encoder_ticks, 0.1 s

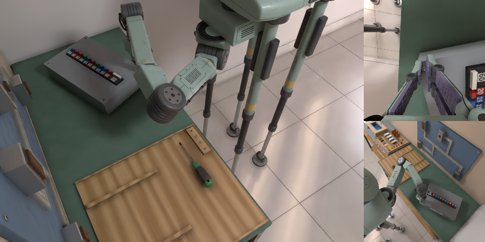R joints -35 100 62 138 62 101 155, 454 -168 95, 0 0 -100, 99 13 0, 7. Torso joints 561. Base. Camera 792 680 923, -32 -51 -80, -84 54 -1
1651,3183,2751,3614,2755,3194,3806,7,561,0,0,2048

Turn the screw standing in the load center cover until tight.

1652,3183,2751,3615,2758,3194,3811,0,561,0,0,2048
